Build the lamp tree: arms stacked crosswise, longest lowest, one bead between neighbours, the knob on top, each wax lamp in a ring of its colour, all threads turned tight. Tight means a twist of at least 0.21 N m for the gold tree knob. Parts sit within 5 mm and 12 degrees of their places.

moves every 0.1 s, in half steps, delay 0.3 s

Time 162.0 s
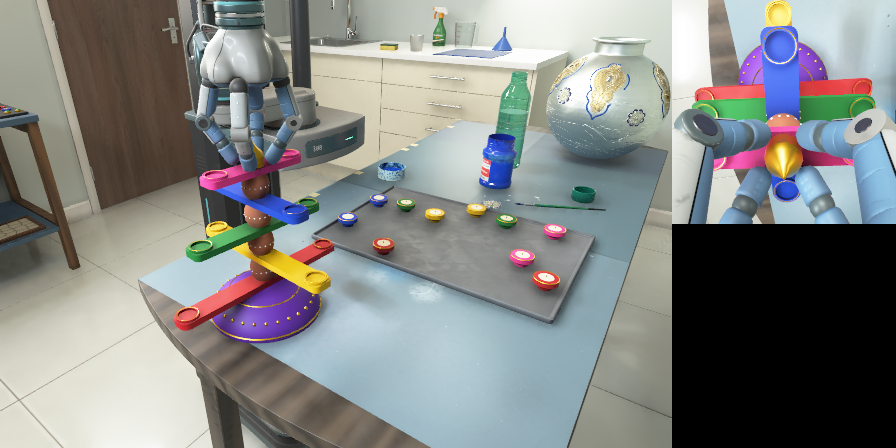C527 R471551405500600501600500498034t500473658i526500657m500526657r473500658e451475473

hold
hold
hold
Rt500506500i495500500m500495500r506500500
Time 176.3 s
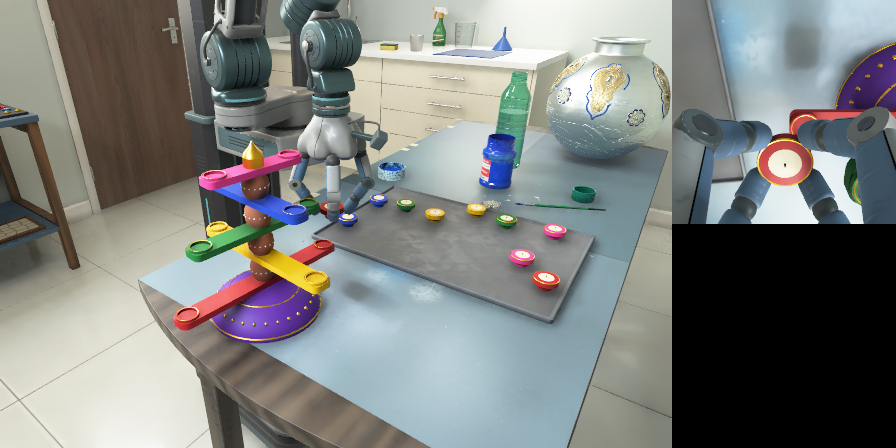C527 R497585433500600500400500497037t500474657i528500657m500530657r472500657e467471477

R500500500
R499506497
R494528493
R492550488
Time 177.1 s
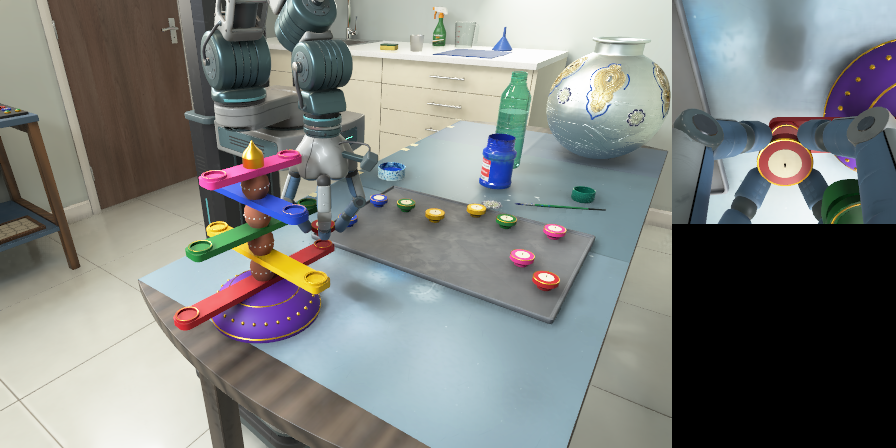C527 R495593430499600500400499496036t500474657i528500657m500530657r472500657e468474472

hold
hold
Rt500506498i492501497m500491497r509501497
Rt500502499i497500499m500497499r503500499
Rt500499500i501500500m500501500r499500500
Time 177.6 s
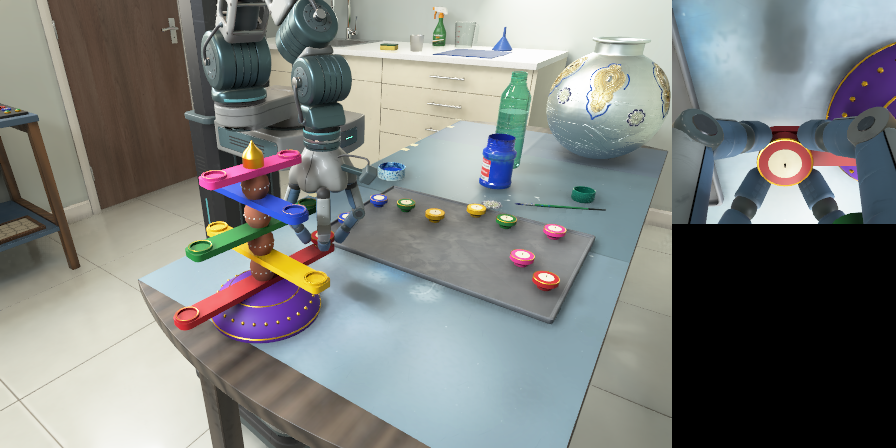C527 R495597430499600500400499496038t500473657i528500657m500530657r471500657e470476468

Rt500497500i503500500m500503500r497500500
Rt500495500i505500500m500505500r495500500
Rt500491500i507500500m500507500r493500500
Rt500493500i505500500m500504500r496500500
Rt500497500m500501500
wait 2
R508472508
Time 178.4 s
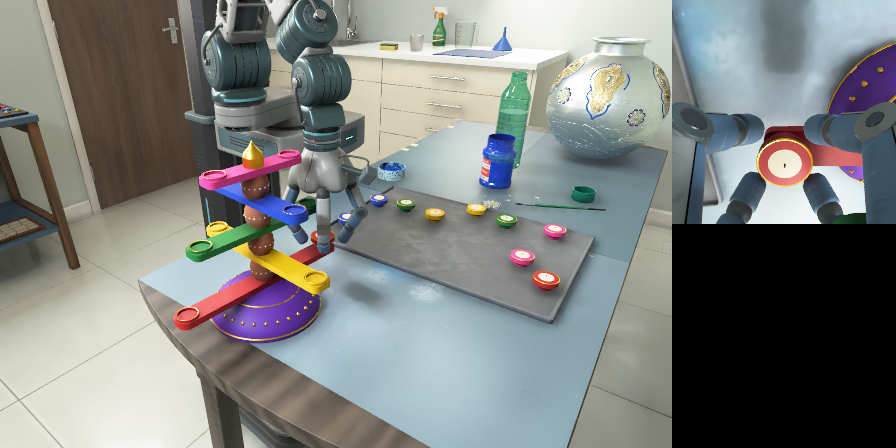C527 R495597430499600500400499496051t500466657i534500657m500536657r466500657e470476468

R519448517
R552454541
R586480559
R612502553502498501500
R623512533e575516492
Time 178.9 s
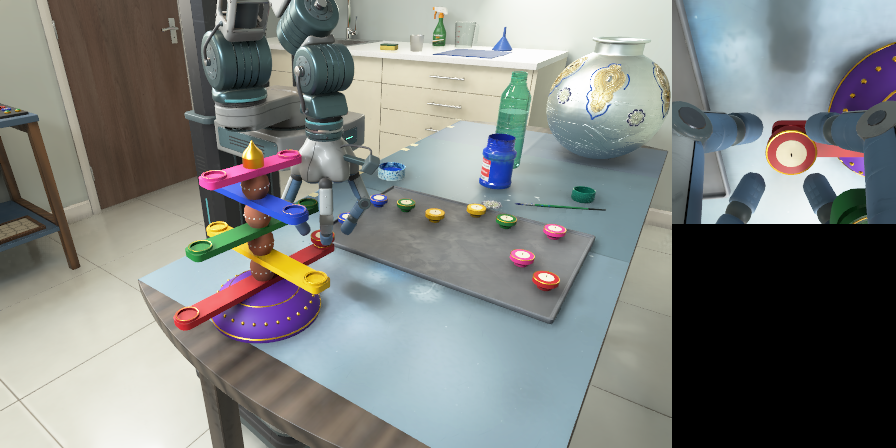C527 R496591431500600500400500496052t500465657i535500657m500536657r465500657e469474472

R625518510e584528480
R626516493500498500500
R627514476
R626512467
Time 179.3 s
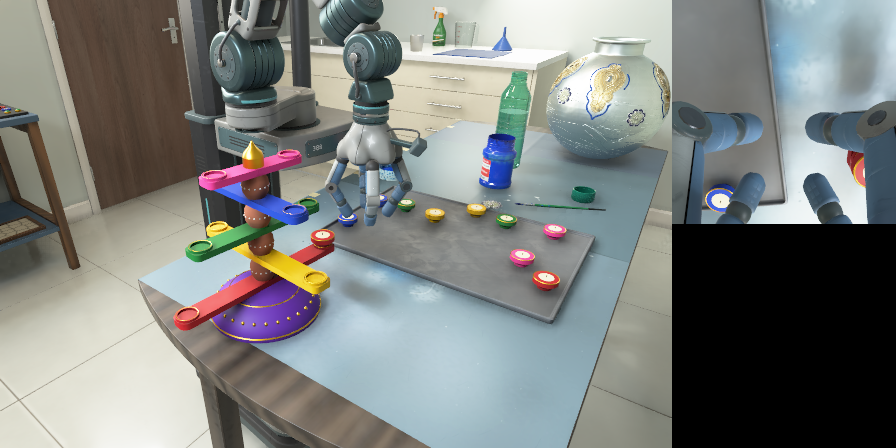C527 R518590441499600500400499496052t500465657i535500657m500536657r465500657e480474475

R621508459499498497500
R619506454
R617504447
R617504442
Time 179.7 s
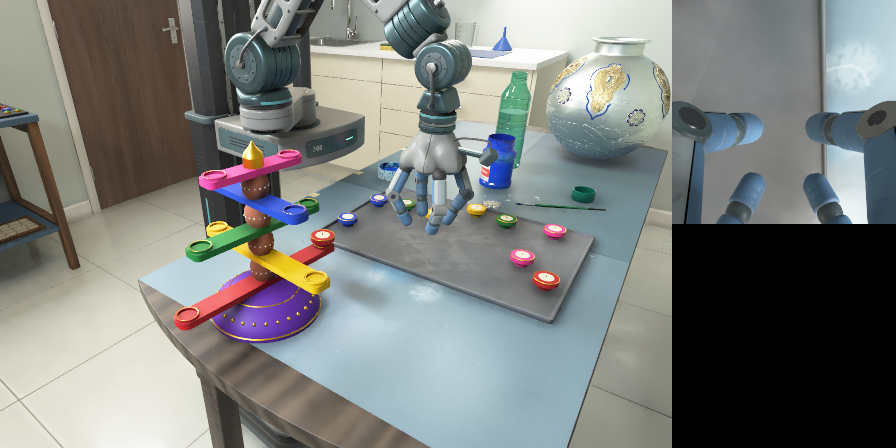C527 R545593438499600501400499495052t500465657i535500657m500536657r465500657e500481469

R614506439e584572470
R607510440e579582472
R584518448
R558524463
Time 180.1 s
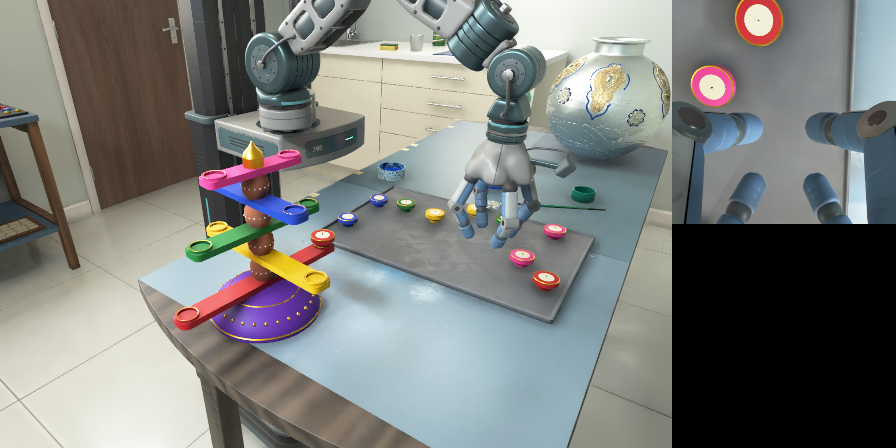C527 R570594427499600501400499494052t500465657i535500657m500536657r465500657e519492462

R530516480
hold
R499500497498498499500
hold
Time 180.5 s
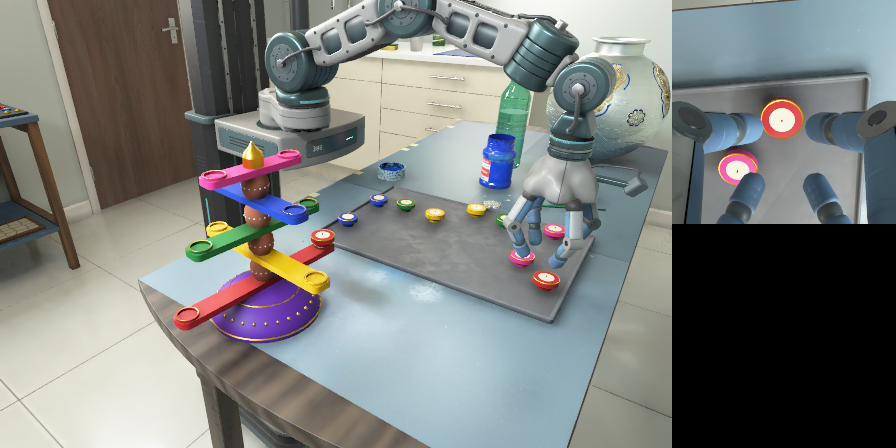C527 R587597417499600501400499494052t500465657i535500657m500536657r465500657e534508457

hold
hold
R500528500
R501554503499500497500
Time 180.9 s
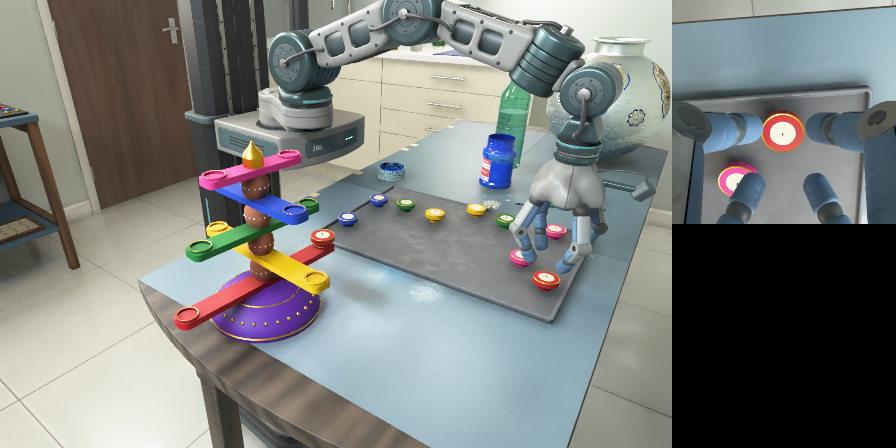C527 R589598415499600500400499493052t500465657i535500657m500536657r465500657e535510457

R501560503
R500544500
R498524499
R500508500
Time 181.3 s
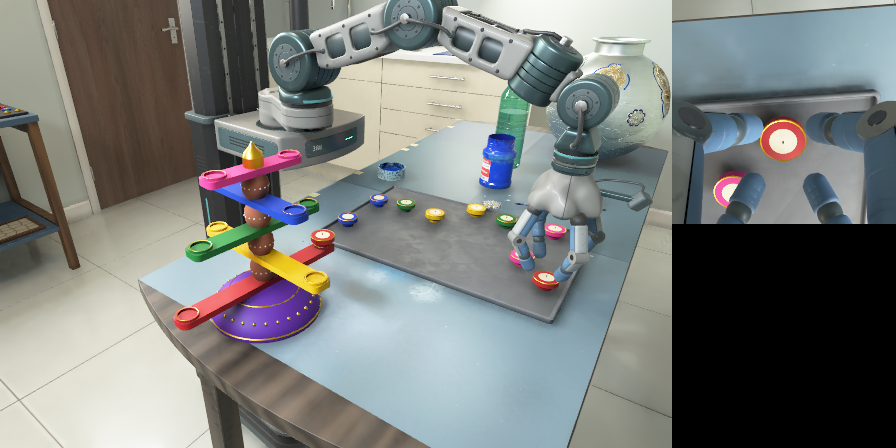C527 R589604416500600500400500493052t500465657i535500657m500536657r465500657e536512456

hold
Rt500504500i496500500m500496500r505500500
hold
Rt500504500m500496500
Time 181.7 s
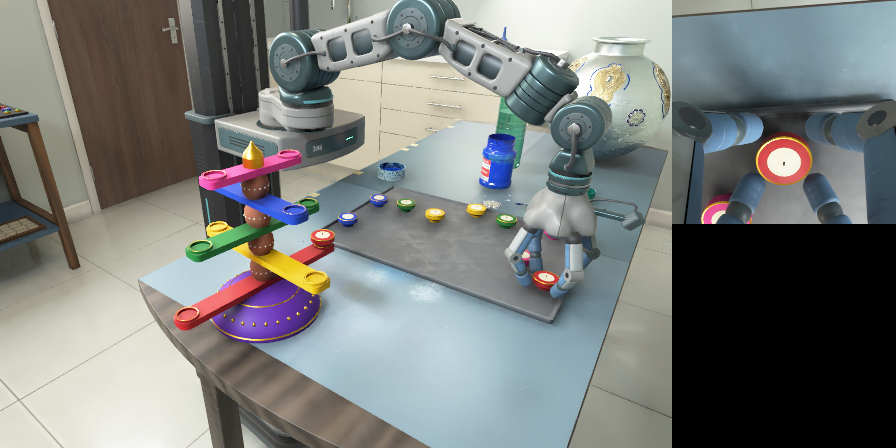C527 R589610416501600500400501493052t500465657i535500657m500536657r465500657e537515456

Rt500504500i496500500m500496500r505500500
Rt500504500i496500500m500496500r505500500
Rt500504500m500496500
Rt500502500i499500500m500496500r499500500
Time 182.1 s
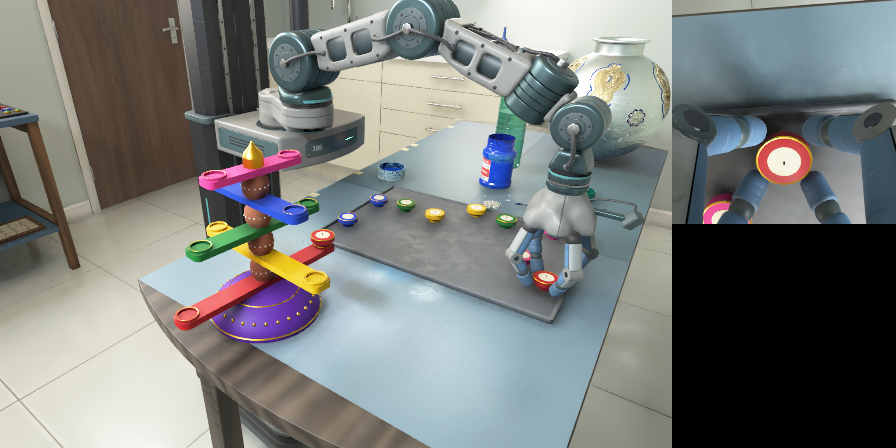C527 R589610416501600499400501493044t500469657i532500657m500532657r469500657e537515456

Rt500502499i497500499m500497499r504500498
Rt500505498i492500497m500493497r509500496
Rt500508497i488500495m500488495r514500495
Rr512500495
Rt500507497
hold
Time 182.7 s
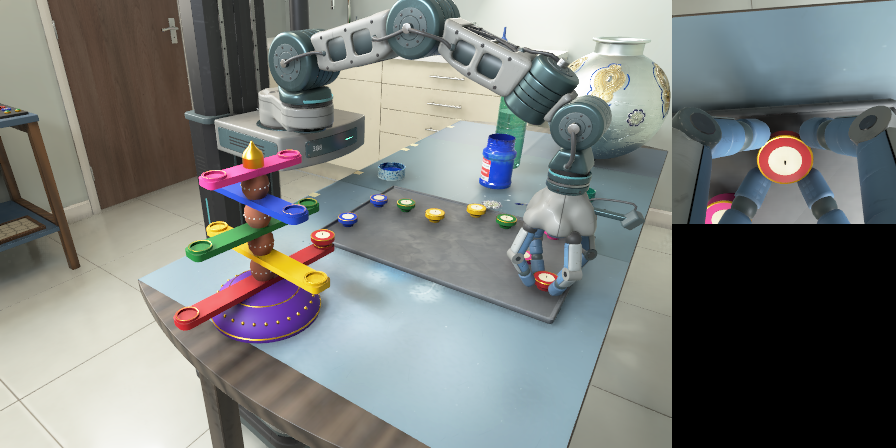C527 R589610416501600499400501493038t500472657i530500657m500529657r472500657e537515456

hold
R499468497
R491434490
R465418468
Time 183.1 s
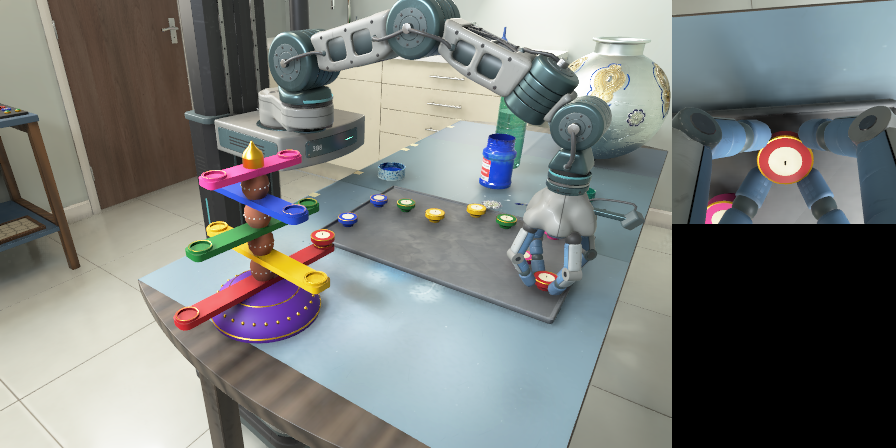C527 R589610416501600499400501493036t500473657i529500657m500528657r473500657e537515456

R437424444e449466477
R416436426502502501500e438474468
R408446425e438478466
R403456426e438482468
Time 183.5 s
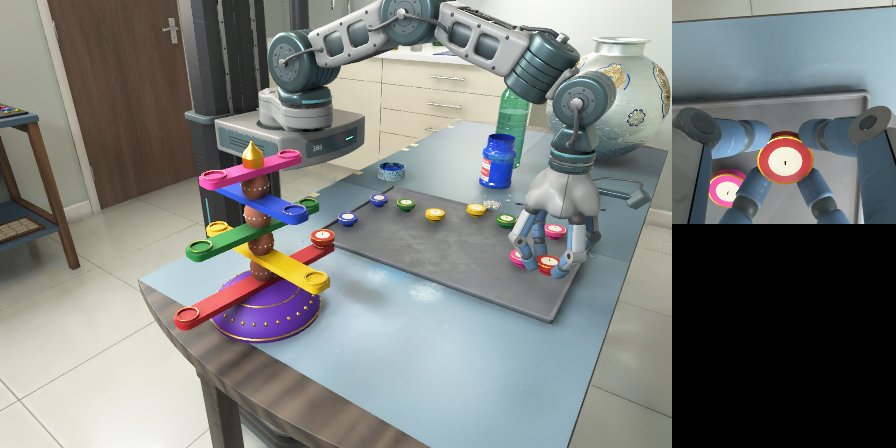C527 R588601414501600499400501493036t500473657i529500657m500528657r473500657e533509456

R400464429e439486470
R394468431e436488472
R393470434
R390474437500502500500
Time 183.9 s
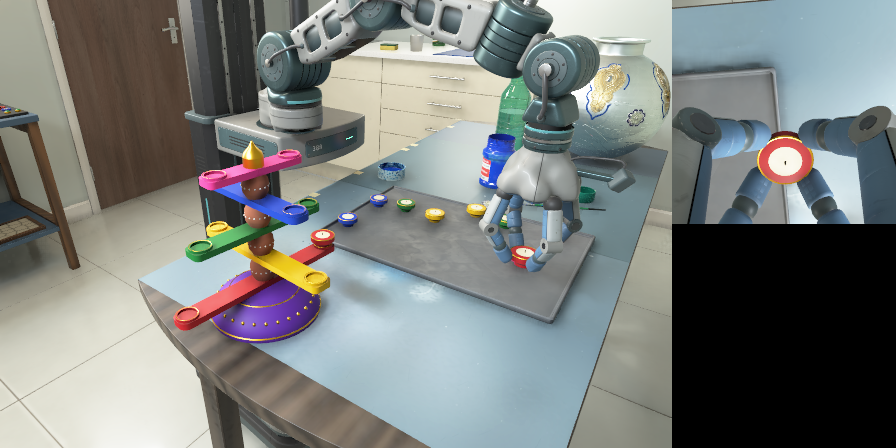C527 R570588399501600500400501494036t500473657i529500657m500528657r473500657e520504449

R388478441
R384478446
R382480450
R379484457
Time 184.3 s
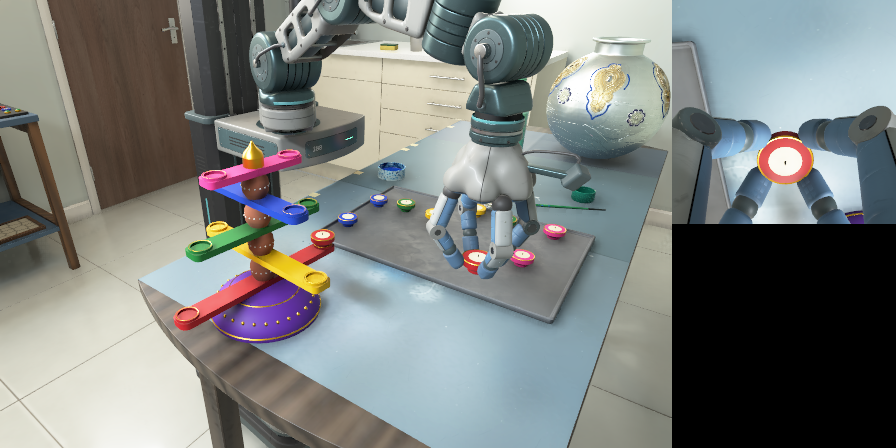C527 R545581383501600500400501494036t500473657i529500657m500528657r473500657e506501443

R378486461499502502500e431500484
R376488466
R375492472
R375494479
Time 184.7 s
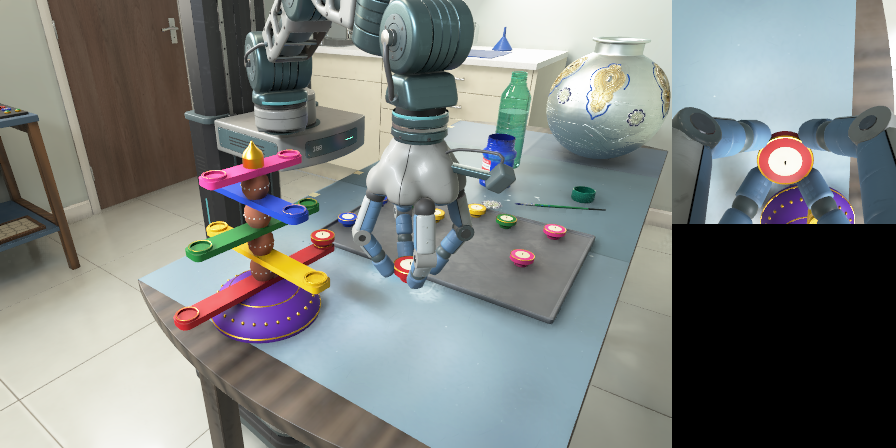C527 R520577373501600500400501494036t500473657i529500657m500528657r473500657e493500439

R372496484
R369500492
R372504501500502500500
R374508513
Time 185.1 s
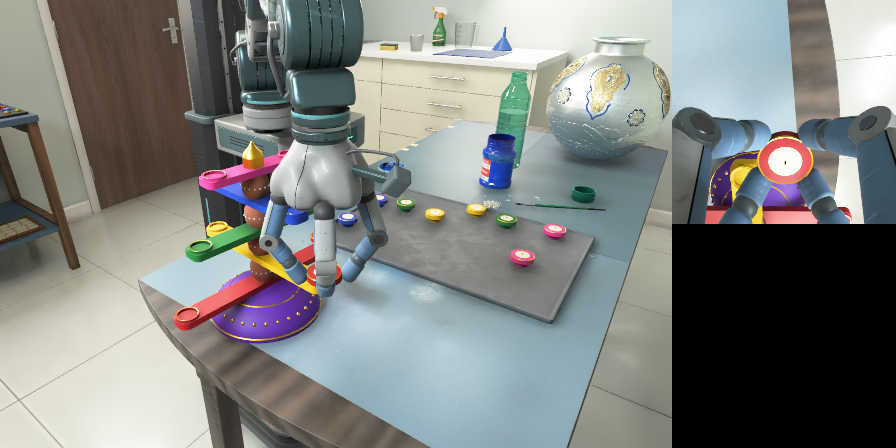C527 R493575366500600500400500495036t500473657i529500657m500528657r473500657e478499436

R376514523e424486521
R384528539e427480531
R403538553e440472536
R447538554e463472532
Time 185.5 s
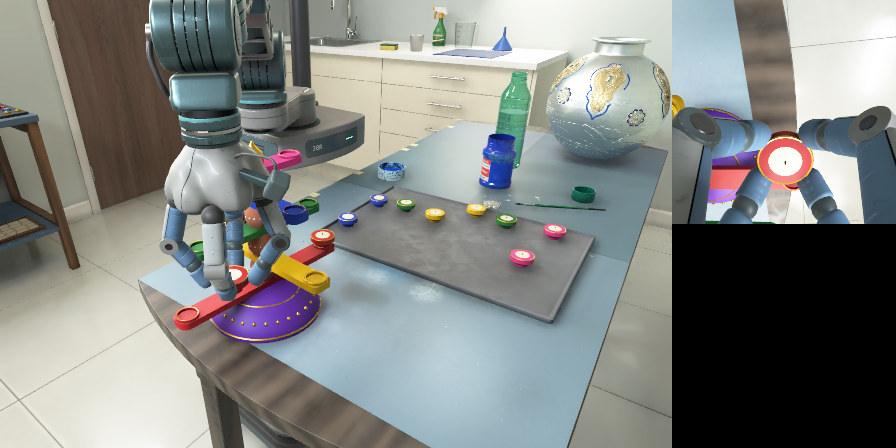C527 R466576366501600500400501496036t500473657i529500657m500528657r473500657e463497437

R488534545
R505522526
hold
R500500500500502500500
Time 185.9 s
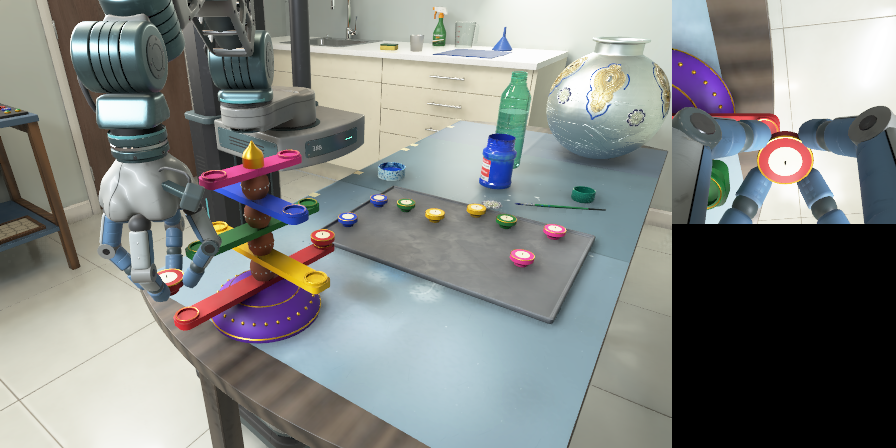C527 R446583376501600499400501496036t500473657i529500657m500528657r473500657e450492444

hold
hold
R508526506
R513552512
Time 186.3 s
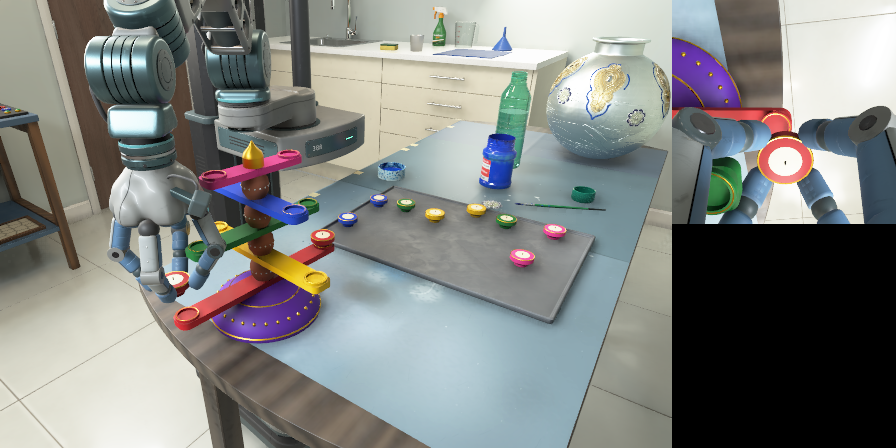C527 R447586379500600499400500496036t500473657i529500657m500528657r473500657e450491445

R511554509
R506538502
R502520501
hold
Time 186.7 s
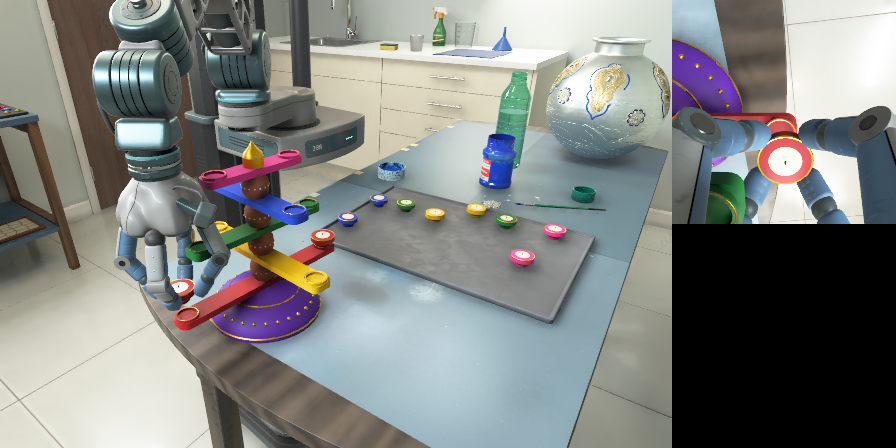C527 R448591380501600500400501497036t500473657i529500657m500528657r473500657e450492444

hold
hold
Rt500503499i495500498m500494498r505500498
Rt500499500i499500500m500500501r499500500
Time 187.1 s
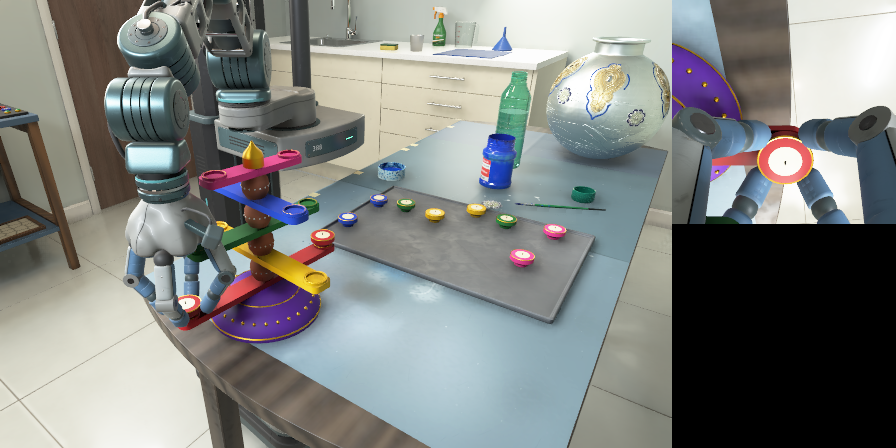C527 R449596381501600500400500497036t500473657i529500657m500528657r473500657e451494443

Rt500498500i502500500m500502500r498500500
Rt500496500i504500500m500504500r496500500
Rt500494500i506500500m500506499r494500500
Rm500505500r494500500
hold
Rt500498500
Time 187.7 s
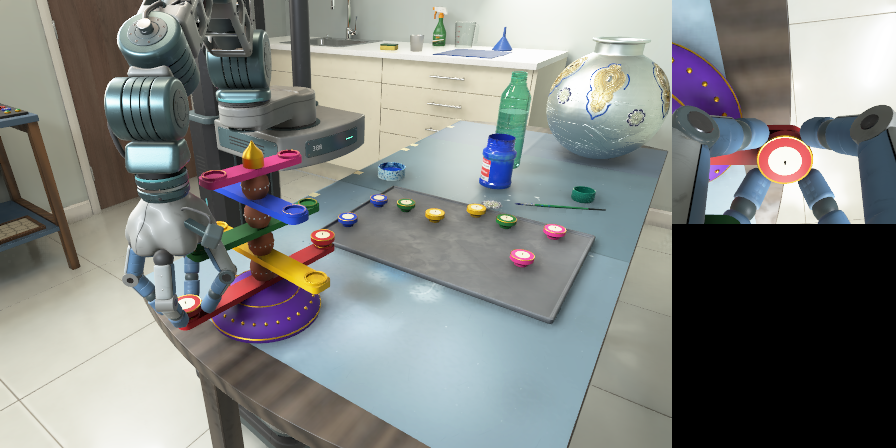C527 R449596381501600499400501497041t500470657i531500657m500531657r471500657e451494443

hold
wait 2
R493470495
R483436489500498500500
R462408482
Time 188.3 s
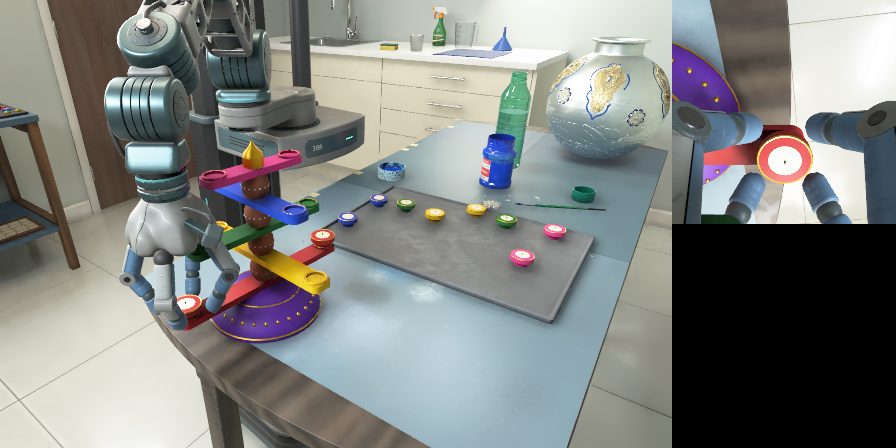C527 R449596381501600499400501497052t500464657i536500657m500535657r465500657e451494443

R444400484
R435400512500498500500
R439408548500496500500e465454559
R456428586500494500500
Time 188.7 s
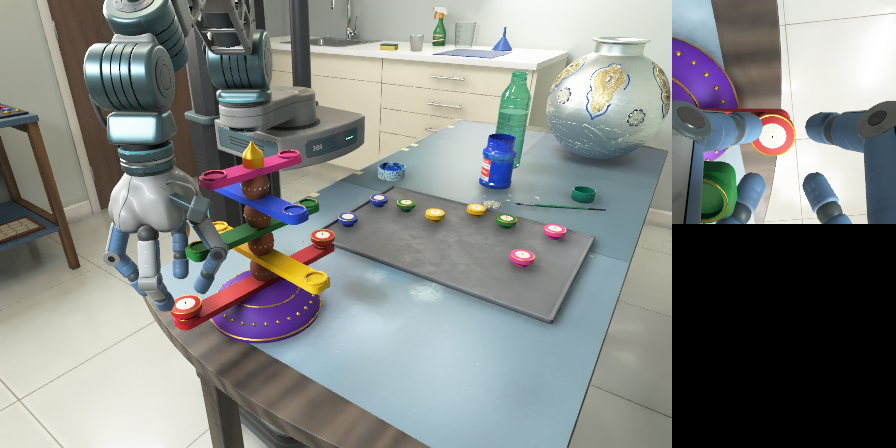C527 R445585378501600499400500496052t500464657i536500657m500535657r465500657e449491445

R474450610502494501500
R499468623502494501500
R519480627502494501500
R535492625503494499500
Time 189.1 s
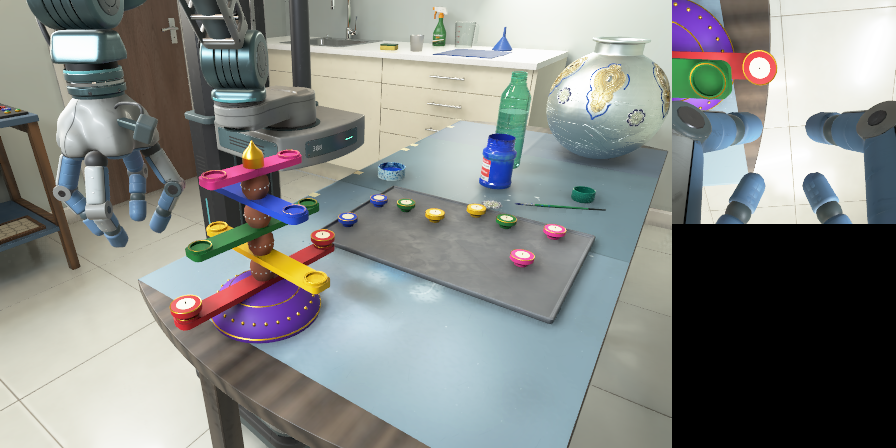C527 R433566387501600498400500493052t500464657i536500657m500535657r465500657e443481457

R549500622503494499500e508468607
R562506616503494499500e509478603
R570508613e511488600
R580512604503496499500e510496591
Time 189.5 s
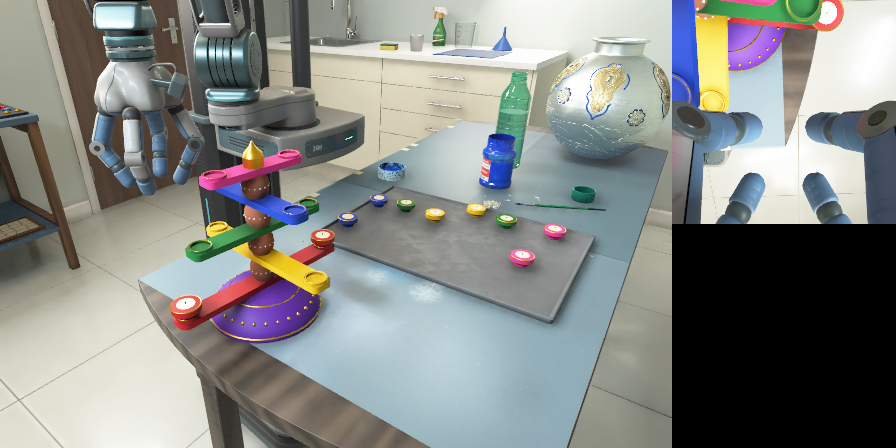C527 R434561410500600498401500489052t500464657i536500657m500535657r465500657e444469481

R587514599503494499500e504502580
R594516593503494499500e489506563
R601518587503496499500e471506540
R604520579503496499500e464504509
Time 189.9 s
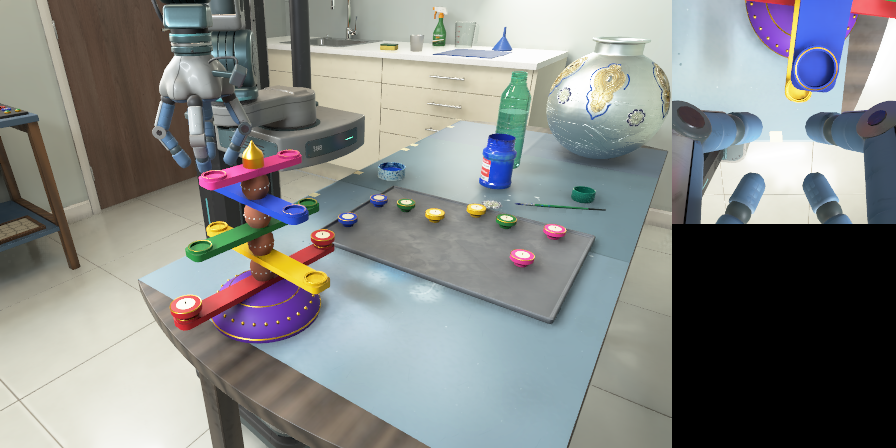C527 R450563436500600498401500485052t500464657i536500657m500535657r465500657e446466503

R608522575503496499500e473500480
R613524568503496499500e495494459
R617524563503496499500e522492446
R620526556503494499500e551494445
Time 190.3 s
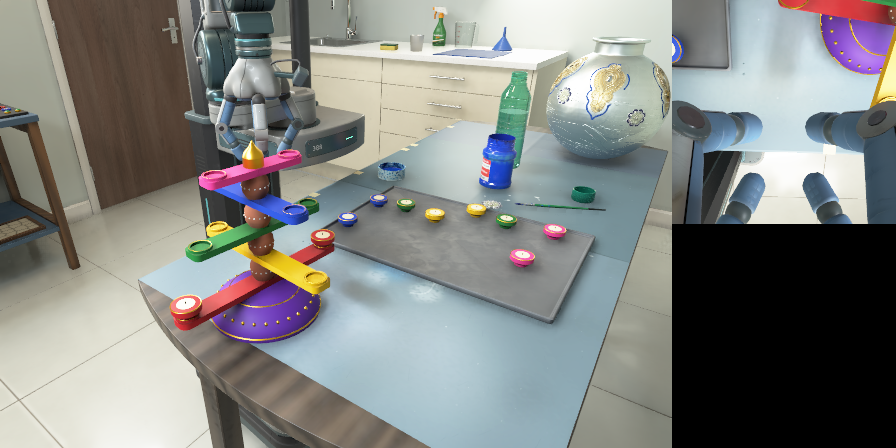C527 R470566455500600499402500482052t500464657i536500657m500535657r465500657e441467512

R621528552e573500450
R623532548501496498500
R626534541
R626536535501496498500
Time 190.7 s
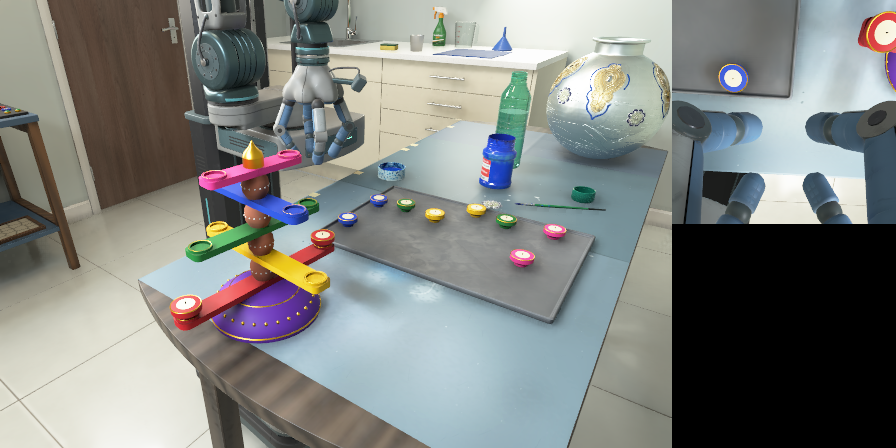C527 R493571467499600499402499478052t500464657i536500657m500535657r465500657e444466502

R625538532501496498500
R626544526501496498500
R623550520
R618558514499498497500e619544488
